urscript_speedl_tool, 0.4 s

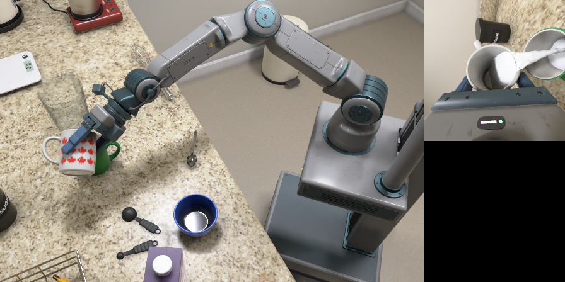R -321 768 557, -68 39 -62, 17 91 38, 82. Camera 921, 0 79 61, 100 0 0

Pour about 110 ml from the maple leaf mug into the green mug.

speedl(in_tool([0.003, -0.002, -0.004, 0.13, -0.03, 0.13]), a=5)
rq_move(89)
